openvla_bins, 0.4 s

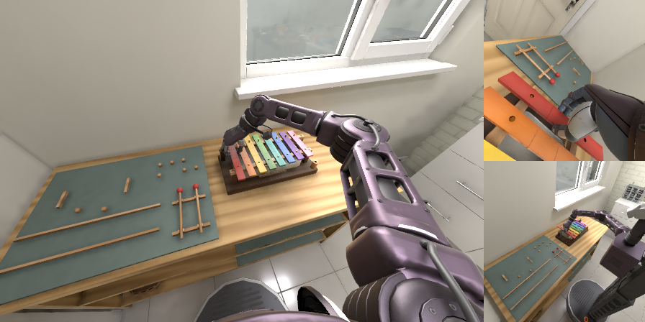R -31 -30 605, -4 61 79, -96 18 -19, 21, tips 12 22 105, 20 56 105, 6 56 105, -8 36 47, -18 36 42. Base. Head -13 47. Camera 549, 0 -68 -74

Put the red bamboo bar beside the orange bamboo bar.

128 133 134 127 128 128 20 128 129 127 128 128 128 128 128 128 128 128 128 128 128 128 128 128 128 128 128
